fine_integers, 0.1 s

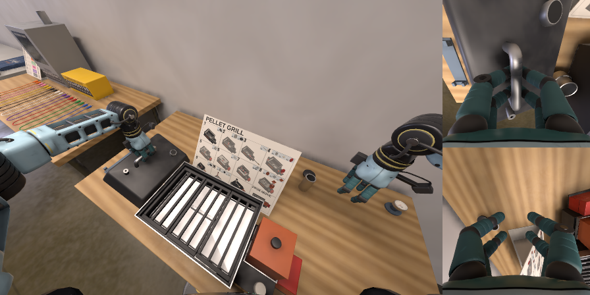R 353 -388 244, 0 0 -100, -70 72 0, 34, tips 19 -25 131, 19 25 131, -19 24 131, -19 -24 131. L 553 323 155, 1 1 -100, -51 -86 -1, 0, tips 19 4 130, 19 -5 130, -19 -4 130, -19 4 130. Base. Head 0 47. Camera 136 1 661, 68 0 -73, 0 -100 0
35330,-38831,24354,-11819,29105,-67,3449,1891,-2544,13091,1857,2526,13114,-1857,2440,13110,-1857,-2443,13110,55278,32338,15477,-30225,8212,-49,0,1879,371,12984,1857,-478,13014,-1857,-446,12998,-1857,405,13000,0,0,0,8,8198

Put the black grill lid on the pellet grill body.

35221,-38887,24360,-11815,29100,-67,3446,1891,-2548,13088,1857,2520,13120,-1857,2393,13075,-1857,-2476,13117,55207,32269,21495,-30254,8216,-37,13,1873,-2193,11202,1857,3251,9836,-1857,3255,9826,-1857,-3279,9895,-9,-6,-2,5,8198
